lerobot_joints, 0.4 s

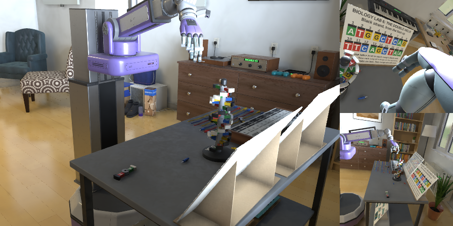R joints 14 105 45 -16 -72 26, 636 -184 384, 0 0 -100, 77 -64 0, 60, tips 15 10 122, 24 84 123, 6 85 123, -9 31 79, -18 32 70. Torso joints 707. Base. Camera 1260 -1090 525, -60 74 -31, 77 63 3
{"j1.pos": 14.3, "j2.pos": 105.3, "j3.pos": 44.8, "j4.pos": -15.9, "j5.pos": -71.8, "j6.pos": 25.9, "grip.pos": 64, "thumb_x.pos": 14.8, "thumb_y.pos": 9.9, "thumb_z.pos": 122.0, "index_x.pos": 23.6, "index_y.pos": 84.5, "index_z.pos": 122.7, "middle_x.pos": 6.0, "middle_y.pos": 85.2, "middle_z.pos": 122.8, "ring_x.pos": -9.1, "ring_y.pos": 31.2, "ring_z.pos": 78.5, "little_x.pos": -18.4, "little_y.pos": 32.2, "little_z.pos": 70.2, "t1.pos": 706.5, "forward.pos": 0.0, "left.pos": 0.0, "turn_left.pos": 0.0}

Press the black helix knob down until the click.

{"done": true}
